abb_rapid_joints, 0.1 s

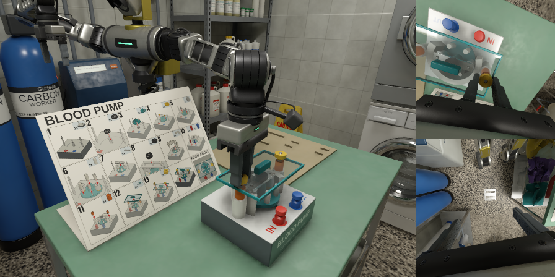R joints 121 52 -90 129 -60 97 -102, 295 -171 314, 0 0 -100, 0 100 0, 110. L joints 74 66 -56 39 71 -96 -125, 426 646 164, 1 0 -100, 100 -9 1, 27. Torso joints 480. Base. Camera 841 825 440, -78 -48 -40, -53 85 1
T_ROB_R: MoveAbsJ [121.3,52.4,-90.1,128.5,-59.6,97.1,-101.9], vmax, fine, tool0;
T_ROB_R: g_MoveTo 110.0;
T_ROB_L: MoveAbsJ [74.1,65.7,-56.4,38.7,71.2,-96.3,-125.3], vmax, fine, tool0;
T_ROB_L: g_MoveTo 26.8;
Set_torso [480.3];
Set_base [0.0,0.0,0.0];

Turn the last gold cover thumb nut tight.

T_ROB_L: MoveAbsJ [73.0,65.5,-54.2,38.9,69.7,-96.7,-99.8], vmax, fine, tool0;
T_ROB_L: g_MoveTo 41.8;
